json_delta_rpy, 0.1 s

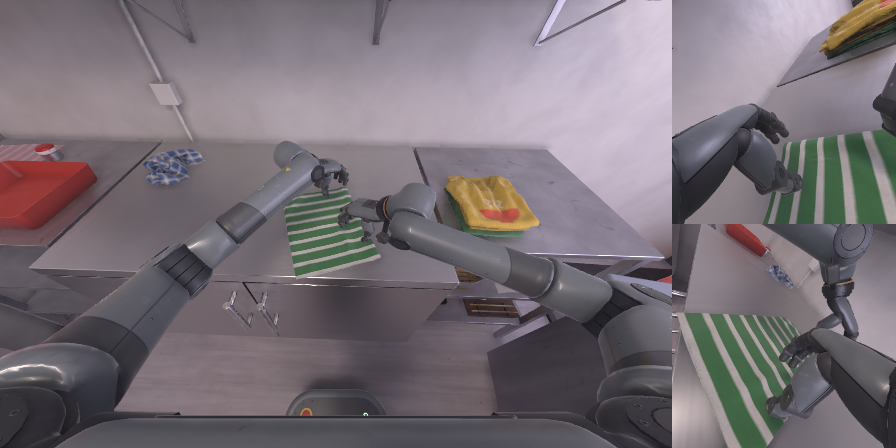R 541 -53 58, 9 12 -99, 67 73 15, 59, tips 17 10 123, 27 84 125, 6 85 124, -16 85 121. L 719 4 69, 15 -13 -98, -71 68 -20, 60, tips 17 -9 124, 27 -85 125, 6 -85 125, -16 -85 121. Base. Head 0 49. Camera 129 0 554, 66 0 -75, 0 -100 0

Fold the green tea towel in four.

{"right": {"position": {"x": -2.2, "y": -3.6, "z": 0.8}, "rotation": {"roll": -0.4, "pitch": 0.5, "yaw": -1.8}, "grip": 0.57, "index": {"index_x": -0.1, "index_y": -1.0, "index_z": 0.0}, "ring": {"ring_x": 0.1, "ring_y": -1.5, "ring_z": 0.0}}, "left": {"position": {"x": -9.8, "y": 16.7, "z": 2.4}, "rotation": {"roll": 0.5, "pitch": 0.6, "yaw": 2.7}, "grip": 0.57}}
